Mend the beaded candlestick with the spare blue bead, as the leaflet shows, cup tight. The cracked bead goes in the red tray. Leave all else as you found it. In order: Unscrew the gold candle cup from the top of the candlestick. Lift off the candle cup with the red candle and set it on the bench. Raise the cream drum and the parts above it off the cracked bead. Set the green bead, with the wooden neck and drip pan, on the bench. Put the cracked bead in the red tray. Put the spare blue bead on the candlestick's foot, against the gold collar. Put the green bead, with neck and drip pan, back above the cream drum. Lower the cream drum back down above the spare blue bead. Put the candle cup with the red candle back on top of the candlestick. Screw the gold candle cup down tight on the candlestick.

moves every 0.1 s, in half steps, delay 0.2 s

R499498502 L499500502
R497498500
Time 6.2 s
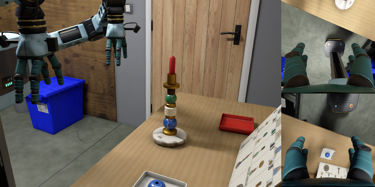C520 R439548394500600500513500599112t519434631i519566631m481566631r481434631e375503353 L477551488500600500487500401111t519566631i519434631m481434631r481566631e445529549

R497498495501502498500
R494496485501506498500 L497498500
R492492475503510497500e478506492
R488488464504516495500e468508492
R484486453505520494500e458512488
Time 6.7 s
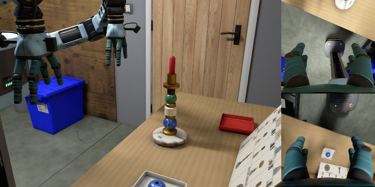C520 R439548393500600501514499599112t519434631i519566631m481566631r481434631e374503352 L477551489500600500487500401111t519566631i519434631m481434631r481566631e445529549

R482486446509522492500e452522483
R479488441512524492500e448530481
R474494440515524491500e447540480
R471498440516524493500e448548478
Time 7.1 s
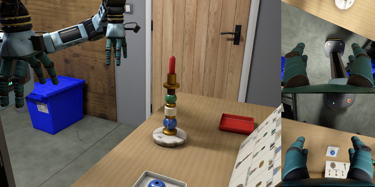C520 R437546384505600506527493596112t519434631i519566631m481566631r481434631e367506350 L477551488500600500487500401111t519566631i519434631m481434631r481566631e445529549

R472504446519524492500e452558476
R474510456524520493500e461566475
R478518467525516495500e471572476
R485522480527510496500e485574477
